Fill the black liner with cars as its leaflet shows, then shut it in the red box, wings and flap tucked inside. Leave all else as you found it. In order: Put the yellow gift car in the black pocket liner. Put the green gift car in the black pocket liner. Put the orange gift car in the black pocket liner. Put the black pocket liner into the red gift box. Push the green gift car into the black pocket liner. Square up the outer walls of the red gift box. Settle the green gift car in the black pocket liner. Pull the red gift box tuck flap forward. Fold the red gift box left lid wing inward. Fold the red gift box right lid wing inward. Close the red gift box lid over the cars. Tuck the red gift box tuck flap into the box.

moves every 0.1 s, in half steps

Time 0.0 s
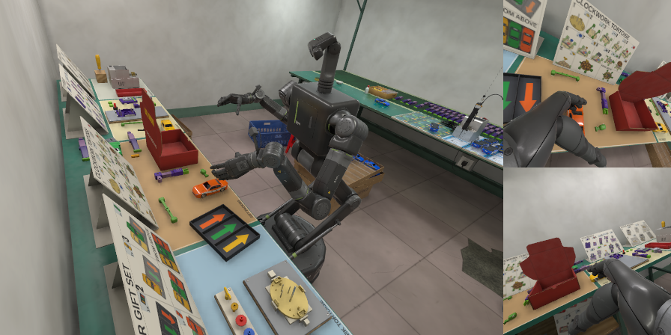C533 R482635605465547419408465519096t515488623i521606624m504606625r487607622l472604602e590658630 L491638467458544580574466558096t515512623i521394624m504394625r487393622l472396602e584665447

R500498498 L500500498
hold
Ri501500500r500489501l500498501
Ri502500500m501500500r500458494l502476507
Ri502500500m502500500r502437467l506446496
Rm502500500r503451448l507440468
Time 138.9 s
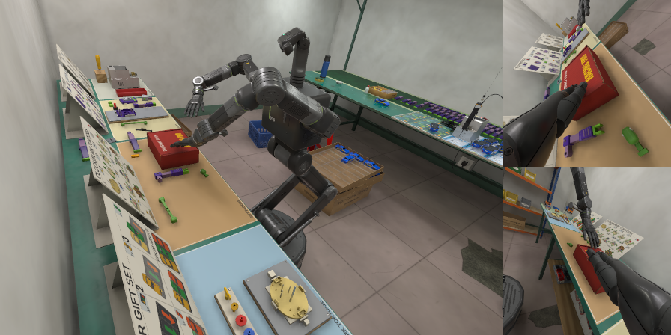C533 R444652595517592465486467407029t556604574i527643597m504654602r483645598l460623585e500586664 L450660498486599492566503425028t555396574i528358599m506348604r482355597l460377585e522557460

R468470555 L543436457m498498498
R468470553 L562444442i500500499
R467470551 L570448434i500501500e578458446
R469472549 L568450434i500497496e582470441
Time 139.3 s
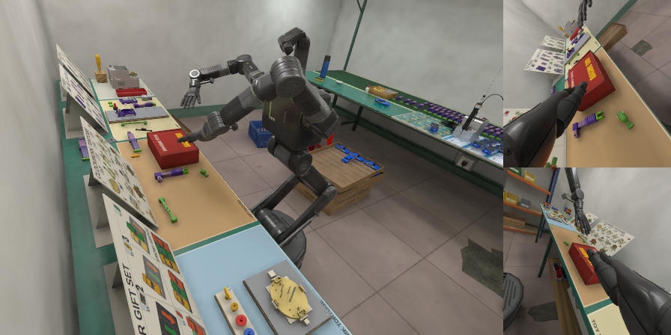C533 R436645608517592465486467407029t556604574i527643597m504654602r483645598l460623585e499586663 L462646486486599491566503425027t555396574i526361602m504347602r482355597l460377585e537546451

R473476542 L557456445e573480452
R481482533 L543466459e557486465
R488490519 L525480475
L510492489
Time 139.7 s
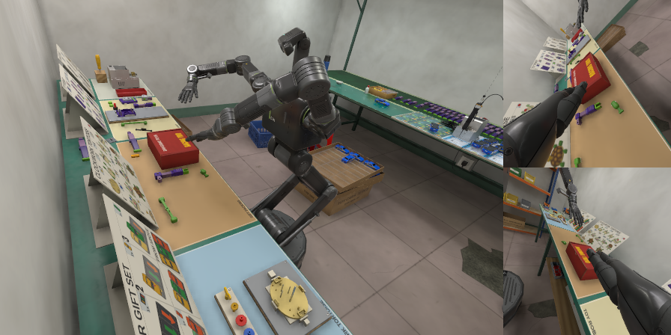C533 R431642616517592465486467407029t556604574i527643597m504654602r483645598l460623585e496588663 L471639478486599492566503425028t555396574i526360601m504347602r482355597l460377585e550543442

hold
hold
R501496498
L501498498
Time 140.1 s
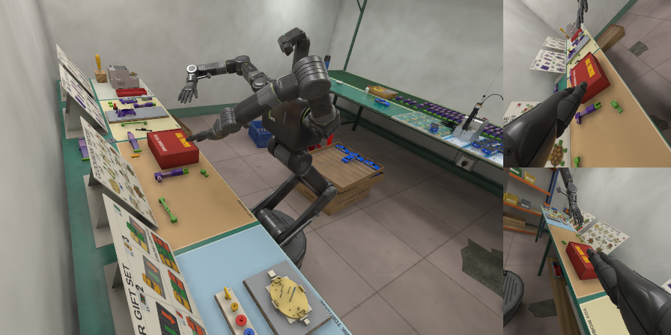C533 R431642616517592465486467407029t556604574i527643597m504654602r483645598l460623585e496588663 L471638477486599491566503425028t555396574i526360601m504347602r482355597l460377585e550543442

hold
hold
hold
L500500498
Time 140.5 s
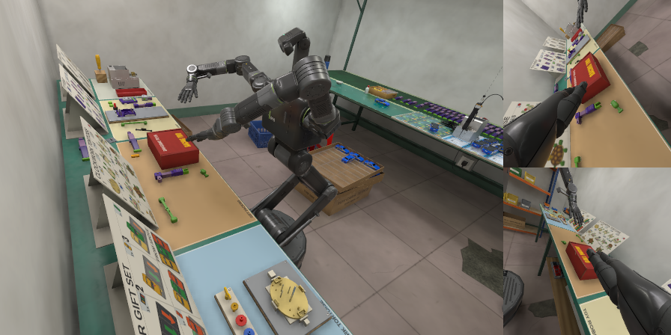C533 R431642616517592465486467407029t556604574i527643597m504654602r483645598l460623585e496588663 L471638477486599491566503425028t555396574i526360601m504347602r482355597l460377585e550543442

hold
hold
hold
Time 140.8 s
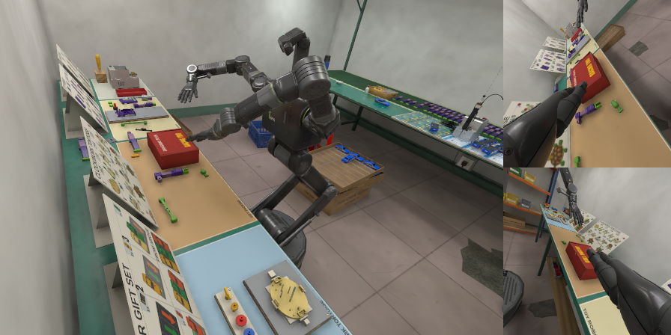C533 R431642616517592465486467407029t556604574i527643597m504654602r483645598l460623585e496588663 L471638477486599491566503425028t555396574i526359601m504347602r482355597l460377585e550543442

hold
hold
hold
hold
hold
hold
Li500501500
Li501497496
hold
hold
hold
Li500497496
Li500501500
Li500497496
hold
hold
hold
Li500501500
Li500497496
hold
hold
hold
hold
Li500501500
Li501497496
hold
hold
Li500497496
hold
Li500501500
Li500497496
hold
hold
hold
hold
Li500501500
Li501497496
hold
hold
Li500497496
Li500501500
Li500497496
hold
hold
hold
Li500501500
Li500497497
hold
hold
Li500500499
Li500500499
Li500500499
Li501497496
hold
hold
hold
Li500497496
hold
hold
hold
hold
hold
hold
hold
hold
hold
hold
hold
hold
hold
hold
hold
Li500501500
Li500497496
hold
hold
hold
hold
hold
Li500501500
Li501497496
hold
hold
hold
hold
Li500501500
Li500497496
hold
hold
hold
Li500501500
Li500497496
hold
hold
hold
Li500501500
hold
Li501497496
hold
hold
hold
hold
Li500497496
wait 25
Li500501500
Li500497496
hold
hold
hold
hold
hold
Li500501500
Li501497496
hold
hold
hold
hold
Li500501500
Li500497496
hold
hold
hold
Li500501500
Li500497497
done
